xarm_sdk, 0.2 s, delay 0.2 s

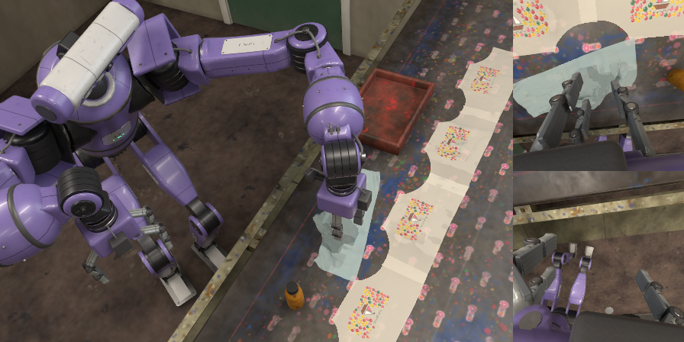R 481 -149 222, 0 1 -100, 0 -100 -1, 128. L 663 269 93, -1 0 -100, 42 -91 0, 44. Camera 1104 -122 1086, -56 27 -78, 61 78 -17
right.set_servo_cartesian([481.0, -149.2, 221.9, -179.7, -0.1, 0.1])
right.set_gripper_position(849)
left.set_servo_cartesian([662.9, 269.5, 93.4, -179.9, 0.6, 24.7])
left.set_gripper_position(294)

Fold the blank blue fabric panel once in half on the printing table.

right.set_servo_cartesian([481.3, -154.1, 220.8, -180.0, 0.0, 0.0])
right.set_gripper_position(850)
left.set_servo_cartesian([694.3, 210.2, 74.7, -180.3, 0.4, 24.3])
